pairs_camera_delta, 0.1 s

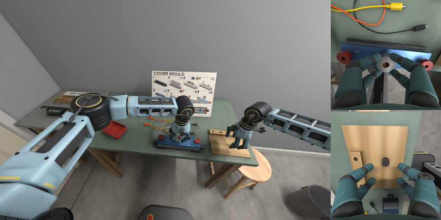R 357 164 582, 0 71 70, -10 70 -71, 50, tips 18 -34 131, 19 33 131, -19 33 131, -19 -33 131. L 71 146 578, 0 72 70, 100 1 -1, 16, tips 20 15 128, 19 -17 130, -19 -15 129, -19 15 128. Base. Camera 591, 0 -71 -70

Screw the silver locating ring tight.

R: position x=+1 y=+0 z=+1 rotation rx=-0.1 ry=+0.0 rz=+0.0 grip=+1 thumb thumb_x=+0 thumb_y=+0 thumb_z=+0 index index_x=+0 index_y=+0 index_z=+0 middle middle_x=+0 middle_y=+0 middle_z=+0 ring ring_x=+0 ring_y=+0 ring_z=+0 | L: position x=+1 y=+5 z=+6 rotation rx=-0.1 ry=+30.1 rz=+29.7 grip=-15 thumb thumb_x=-2 thumb_y=-18 thumb_z=-9 index index_x=+0 index_y=+33 index_z=-19 middle middle_x=+0 middle_y=+30 middle_z=-18 ring ring_x=+0 ring_y=-31 ring_z=-18 | base forward=+0 left=+0 turn_left=+0.0
